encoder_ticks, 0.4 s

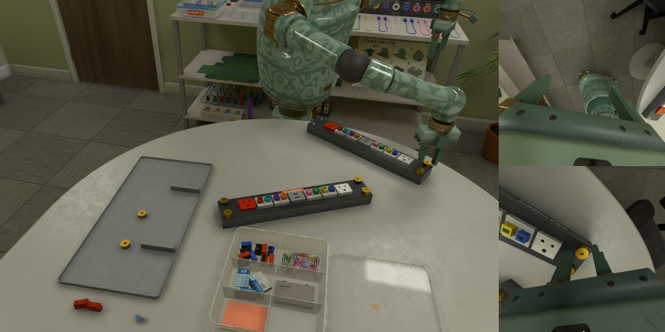R joints 95 17 -105 56 -110 87 -120, 628 -155 53, 0 0 -100, 73 68 0, 36. L joints 105 65 -83 119 139 -121 97, 435 293 234, 0 0 -100, 0 -100 0, 110. Torso joints 255. Base. Camera 848 -1253 763, -52 60 -61, 75 66 1
3133,2239,850,2680,794,3034,687,36,3246,2783,1100,3407,3625,666,3154,110,255,0,0,2048

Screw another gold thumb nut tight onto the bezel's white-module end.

3125,2243,870,2682,773,3046,993,15,3246,2784,1100,3408,3625,666,3154,110,255,0,0,2048
